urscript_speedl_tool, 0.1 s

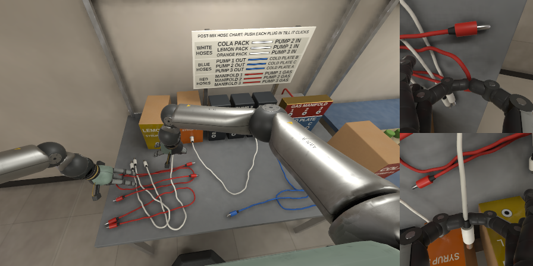R -124 642 449, -9 94 34, -99 -11 4, 1, tips 0 -10 127, 23 86 142, 0 8 130, -23 87 141. L -371 692 321, 17 97 19, -97 20 -12, 0, tips 0 12 131, 23 -78 145, 0 -3 133, -23 -78 145. Base. Camera 740, 0 75 67, 100 0 0

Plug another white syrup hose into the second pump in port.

speedl(in_tool([-0.037, -0.121, -0.037, 0.23, -0.11, 0.70]), a=5) # right
rq_move(255) # right
set_thumb([0.000, 0.000, 0.000]) # right
set_index([0.000, -0.033, 0.024]) # right
set_middle([0.000, 0.000, 0.000]) # right
set_ring([0.000, 0.000, 0.000]) # right
speedl(in_tool([-0.003, 0.080, -0.020, 0.00, 0.00, 0.00]), a=5) # left
rq_move(255) # left
set_thumb([0.000, 0.000, 0.000]) # left
set_index([0.000, 0.000, 0.000]) # left
set_middle([0.000, 0.000, 0.000]) # left
set_ring([0.000, 0.000, 0.000]) # left
set_base([0.000, 0.000, 0.00])
